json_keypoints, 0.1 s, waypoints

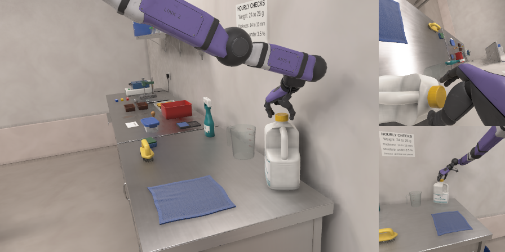R 596 192 268, 40 20 -89, -44 90 0, 67, tips 15 7 122, 23 89 122, 6 89 123, -9 31 78, -18 32 70. Base. Camera -23 -741 579, 26 92 -29, 95 -30 -8
{"arm": {"points": [547.2, 167.9, 375.2, 614.8, 152.8, 267.9, 576.3, 231.0, 268.0], "thumb": [15.3, 6.6, 122.1], "index": [23.4, 88.8, 122.4], "middle": [6.0, 88.8, 122.9], "ring": [-8.5, 31.3, 78.3], "little": [-18.5, 32.4, 70.3]}, "base": [0.0, 0.0, 0.000]}

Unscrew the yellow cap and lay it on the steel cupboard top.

{"arm": {"points": [547.0, 169.2, 375.1, 612.6, 156.2, 267.7, 577.9, 228.8, 267.8], "thumb": [15.3, 11.6, 122.1], "index": [23.4, 80.8, 123.4], "middle": [6.0, 84.8, 122.9], "ring": [-8.6, 30.9, 78.0], "little": [-17.3, 32.2, 70.4]}, "base": [0.0, 0.2, 0.000]}
